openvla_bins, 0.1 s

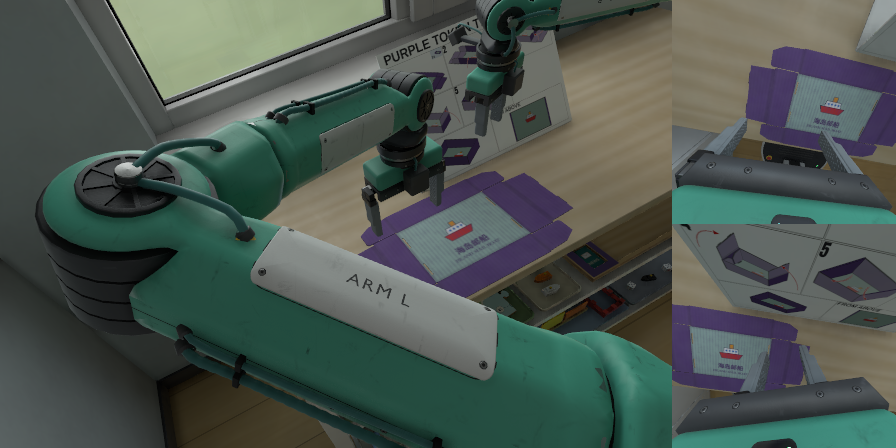R 295 -198 784, 17 64 75, 69 -62 37, 44. L 117 -19 674, 18 68 71, 88 -44 20, 105. Base. Camera 633, -18 -67 -72

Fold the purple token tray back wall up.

131 132 139 128 126 126 102 141 129 141 129 126 126 243 128 128 128
